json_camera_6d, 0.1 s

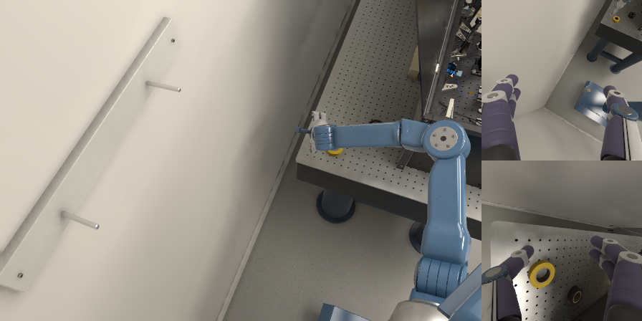R 258 -103 1410, 4 -15 99, 13 -98 -15, 87, tips 0 -53 146, 12 52 147, -12 52 147. L -155 446 720, 4 -16 99, 99 -10 -5, 126, tips 0 75 145, 12 -74 147, -12 -74 147. Camera 1304, -10 -47 -88
{"right": {"position": [0.258, -0.103, 1.410], "rotation": [-0.990, -0.139, 0.015, 0.135, -0.979, -0.154], "gripper": 0.087, "thumb": [0.000, -0.053, 0.146], "index": [0.012, 0.052, 0.147], "middle": [-0.012, 0.052, 0.147]}, "left": {"position": [-0.155, 0.446, 0.720], "rotation": [-0.105, -0.983, -0.152, 0.994, -0.098, -0.051], "gripper": 0.126, "thumb": [0.000, 0.075, 0.145], "index": [0.012, -0.074, 0.147], "middle": [-0.012, -0.074, 0.147]}}

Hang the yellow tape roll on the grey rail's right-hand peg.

{"right": {"position": [0.269, -0.100, 1.399], "rotation": [-0.933, 0.325, 0.158, -0.342, -0.935, -0.098], "gripper": 0.088, "thumb": [0.000, -0.053, 0.146], "index": [0.012, 0.052, 0.147], "middle": [-0.012, 0.052, 0.147]}, "left": {"position": [-0.156, 0.446, 0.720], "rotation": [-0.106, -0.983, -0.151, 0.994, -0.099, -0.052], "gripper": 0.126, "thumb": [0.000, 0.075, 0.145], "index": [0.012, -0.074, 0.147], "middle": [-0.012, -0.074, 0.147]}}
